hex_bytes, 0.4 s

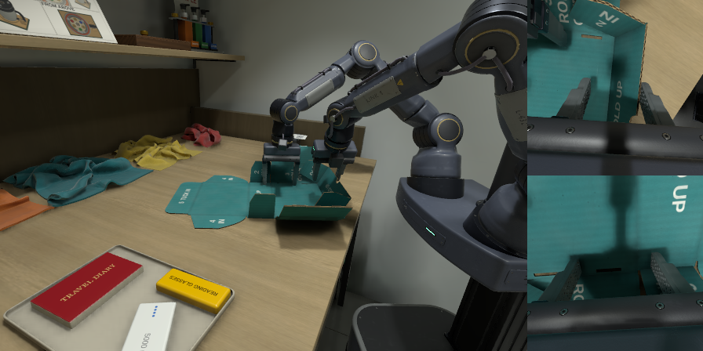R 65 349 848, 0 100 0, -100 0 -3, 86. L 198 301 785, -1 91 42, 100 -1 4, 58. Base. Camera 363, 1 36 93, 100 -4 0

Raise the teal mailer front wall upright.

80080080080080080039075B6D397B8008008007C9800800800
